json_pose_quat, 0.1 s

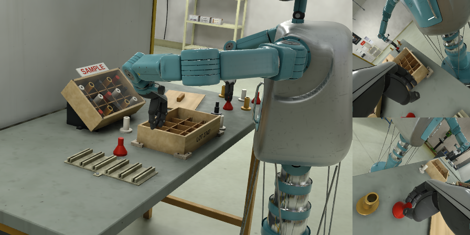R 354 -518 58, 1 -9 -100, -9 99 -9, 13, tips 15 33 124, 24 61 125, 7 61 125. L 440 225 133, 0 0 -100, 17 99 0, 15, tips 15 -31 125, 23 -62 125, 7 -62 125. Base. Camera -40 1622 628, 27 -91 -30, -95 -31 8
{"right": {"position": [0.354, -0.518, 0.058], "rotation": [0.002, -0.045, 0.998, -0.044], "gripper": 0.013, "thumb": [0.015, 0.033, 0.124], "index": [0.024, 0.061, 0.125], "middle": [0.007, 0.061, 0.125]}, "left": {"position": [0.440, 0.225, 0.133], "rotation": [0.000, -0.086, -0.996, 0.001], "gripper": 0.015, "thumb": [0.015, -0.031, 0.125], "index": [0.023, -0.062, 0.125], "middle": [0.007, -0.062, 0.125]}, "base": [0.000, 0.000, 0.000]}

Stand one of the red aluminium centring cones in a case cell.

{"right": {"position": [0.356, -0.511, 0.072], "rotation": [0.002, -0.049, 0.998, -0.044], "gripper": 0.000, "thumb": [0.016, 0.040, 0.122], "index": [0.024, 0.059, 0.124], "middle": [0.006, 0.057, 0.123]}, "left": {"position": [0.439, 0.225, 0.133], "gripper": 0.016}}
